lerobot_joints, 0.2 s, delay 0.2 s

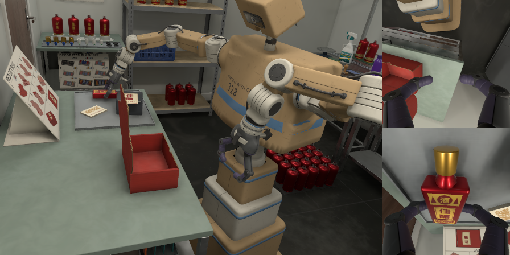R joints 78 87 -92 69 -47 4 3, 381 -709 18, 44 -15 -88, 31 95 0, 51, tips 0 -36 137, 0 32 131. L joints 126 50 -105 131 -71 18 84, 338 234 167, 13 -21 -97, 3 98 -21, 48, tips 0 33 130, 0 -32 131. Torso joints 458. Base. Camera 860 771 685, -51 -72 -47, -84 53 10
{"right_j1.pos": 78.0, "right_j2.pos": 86.7, "right_j3.pos": -91.9, "right_j4.pos": 68.6, "right_j5.pos": -46.9, "right_j6.pos": 3.9, "right_j7.pos": 2.9, "right_grip.pos": 40, "right_thumb_x.pos": 0.0, "right_thumb_y.pos": -36.0, "right_thumb_z.pos": 136.8, "right_index_x.pos": 0.0, "right_index_y.pos": 31.6, "right_index_z.pos": 130.7, "left_j1.pos": 126.2, "left_j2.pos": 49.6, "left_j3.pos": -104.6, "left_j4.pos": 130.9, "left_j5.pos": -70.7, "left_j6.pos": 18.1, "left_j7.pos": 83.7, "left_grip.pos": 38, "left_thumb_x.pos": 0.0, "left_thumb_y.pos": 32.6, "left_thumb_z.pos": 130.1, "left_index_x.pos": 0.0, "left_index_y.pos": -32.2, "left_index_z.pos": 130.6, "t1.pos": 457.9, "forward.pos": 0.0, "left.pos": 0.0, "turn_left.pos": 0.0}

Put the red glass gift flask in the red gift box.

{"right_j1.pos": 86.9, "right_j2.pos": 88.0, "right_j3.pos": -83.7, "right_j4.pos": 67.1, "right_j5.pos": -63.3, "right_j6.pos": 2.1, "right_j7.pos": -5.7, "right_grip.pos": 28, "right_thumb_x.pos": 0.0, "right_thumb_y.pos": -14.1, "right_thumb_z.pos": 128.2, "right_index_x.pos": 0.0, "right_index_y.pos": 5.6, "right_index_z.pos": 120.7, "left_j1.pos": 126.2, "left_j2.pos": 49.6, "left_j3.pos": -104.7, "left_j4.pos": 130.9, "left_j5.pos": -70.7, "left_j6.pos": 18.1, "left_j7.pos": 83.7, "left_grip.pos": 38, "left_thumb_x.pos": 0.0, "left_thumb_y.pos": 32.5, "left_thumb_z.pos": 130.1, "left_index_x.pos": 0.0, "left_index_y.pos": -32.3, "left_index_z.pos": 130.6, "t1.pos": 457.9, "forward.pos": 0.0, "left.pos": 0.0, "turn_left.pos": 0.0}
